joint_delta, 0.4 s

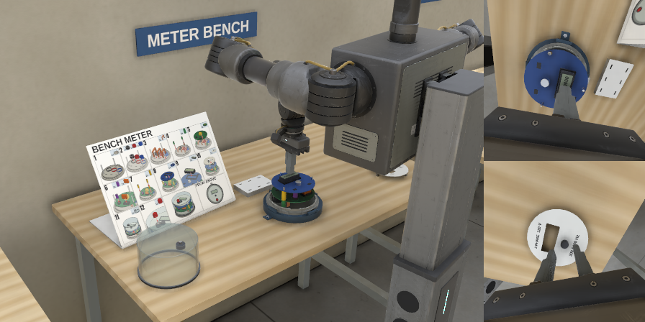R joints 82 83 -124 128 -55 -25 -73, 252 -466 60, 0 0 -100, 35 -94 0, 33. L joints 93 -6 -113 111 -68 -6 105, 367 -7 129, 0 0 -100, 99 -17 0, 0. Torso joints 855. Base. Camera -556 1222 893, 61 -66 -43, -73 -68 1

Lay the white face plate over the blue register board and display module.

L488498492490504491492500 B500500500
